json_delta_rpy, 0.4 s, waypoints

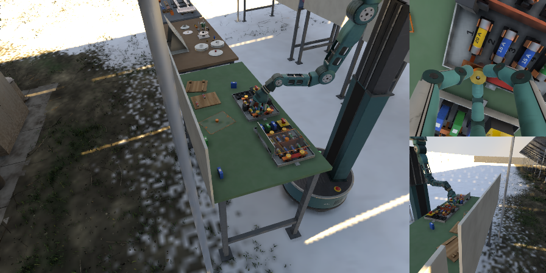R 536 -2 906, 15 -2 -99, -98 -10 -15, 20, tips 0 -17 152, 16 9 152, -17 10 152. Base. Camera 791 1235 1890, 6 -72 -69, -100 0 -9

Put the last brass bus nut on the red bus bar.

{"arm": {"position": {"x": 0.9, "y": 0.3, "z": 4.8}, "rotation": {"roll": -0.1, "pitch": 1.0, "yaw": 7.3}, "grip": 0.05, "thumb": {"thumb_x": 0.0, "thumb_y": -1.0, "thumb_z": 0.0}, "index": {"index_x": 0.1, "index_y": 0.0, "index_z": 1.0}, "middle": {"middle_x": -1.0, "middle_y": 0.0, "middle_z": 0.0}}}
